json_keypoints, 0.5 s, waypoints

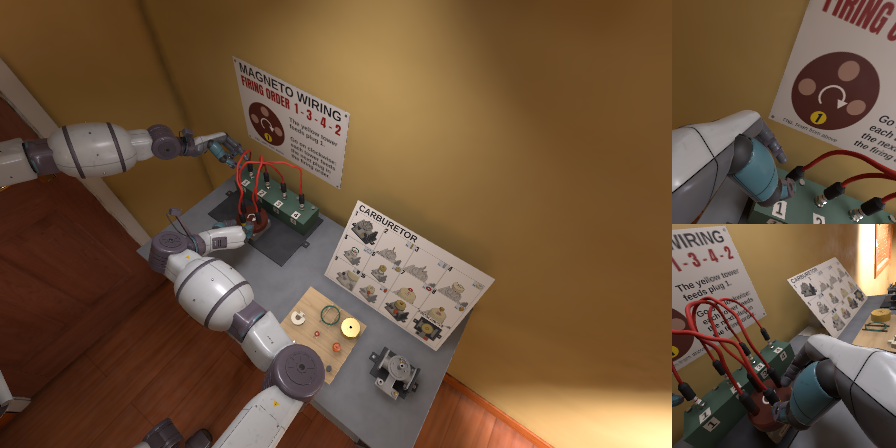R 681 326 120, 60 50 -62, 62 -78 -3, 15, tips 22 34 153, 23 83 155, 9 55 93. L 838 516 160, 38 -67 -64, -83 -55 9, 14, tips 21 -33 153, 23 -83 155, 9 -52 90. Base. Camera 454 -230 953, 45 34 -83, 68 -73 8
{"right": {"points": [608.4, 266.1, 194.7, 669.7, 339.9, 120.5, 691.3, 312.7, 119.5], "thumb": [21.6, 33.6, 153.3], "index": [23.1, 82.9, 155.0], "middle": [8.7, 54.6, 92.6]}, "left": {"points": [792.0, 595.9, 236.6, 823.6, 506.5, 161.1, 851.6, 525.2, 158.2], "thumb": [21.0, -33.2, 153.2], "index": [22.8, -82.6, 154.8], "middle": [8.8, -52.3, 90.2]}, "base": [0.0, 0.0, 0.000]}

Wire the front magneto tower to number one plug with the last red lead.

{"right": {"points": [602.0, 165.5, 221.7, 663.6, 239.0, 147.6, 685.1, 212.0, 146.7], "thumb": [21.5, 33.5, 153.1], "index": [22.9, 83.0, 154.9], "middle": [8.4, 54.7, 92.3]}, "left": {"points": [739.5, 655.3, 265.4, 771.1, 565.8, 190.0, 799.2, 584.5, 187.1], "thumb": [21.1, -33.0, 153.4], "index": [22.7, -82.2, 154.8], "middle": [8.8, -53.6, 92.9]}, "base": [-0.1, 0.0, 0.000]}
